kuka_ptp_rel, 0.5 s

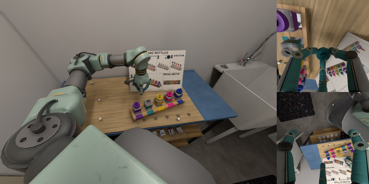R joints -6 138 49 117 -69 115 106, 269 -232 439, 0 0 -100, 0 100 0, 142, tips 0 -82 147, 71 41 147, -71 41 147. L joints 81 52 -76 116 -136 118 113, 463 254 119, 9 -1 -100, 0 100 -1, 32, tips 0 25 146, 20 -11 146, -21 -12 146. Torso joints 345. Base. Head 32 47. Camera 92 43 560, 57 37 -73, 54 -84 0

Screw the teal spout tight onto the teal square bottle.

R: PTP_REL {A1 -0.02, A2 0.13, A3 0.04, A4 -0.14, A5 0.03, A6 0.07, A7 -0.06}
L: PTP_REL {A1 -0.28, A2 -5.87, A3 0.32, A4 14.09, A5 -5.36, A6 2.51, A7 16.11}
L: GRIP(17.2)
